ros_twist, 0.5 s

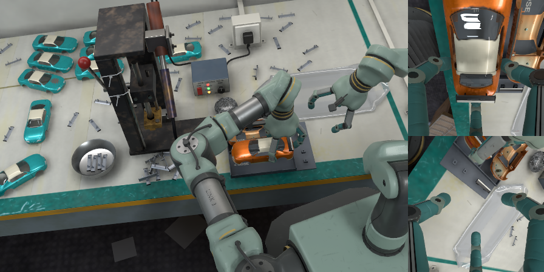R 495 -177 149, 29 30 -91, 96 -11 26, 86, tips 0 -51 147, 44 26 147, -44 25 147. L 492 -30 74, 1 1 -100, 96 26 1, 73, tips 0 47 146, 42 -22 146, -35 -20 146. Base. Camera -247 322 1192, 61 -11 -79, -32 -94 -11

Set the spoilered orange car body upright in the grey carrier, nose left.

right_twist: {linear: {x: 0.000, y: 0.000, z: 0.000}, angular: {x: 0.00, y: 0.00, z: 0.00}}
right_gripper: {position: 0.087}
right_thumb: {thumb_x: 0.000, thumb_y: 0.000, thumb_z: 0.000}
right_index: {index_x: 0.000, index_y: 0.000, index_z: 0.000}
right_middle: {middle_x: 0.000, middle_y: 0.000, middle_z: 0.000}
left_twist: {linear: {x: -0.001, y: 0.000, z: -0.017}, angular: {x: 0.00, y: 0.00, z: 0.01}}
left_gripper: {position: 0.058}
left_thumb: {thumb_x: 0.000, thumb_y: 0.000, thumb_z: 0.000}
left_index: {index_x: -0.002, index_y: -0.001, index_z: -0.002}
left_middle: {middle_x: 0.000, middle_y: 0.000, middle_z: 0.000}
cmd_vel: {linear: {x: 0.000, y: 0.000}, angular: {z: 0.000}}
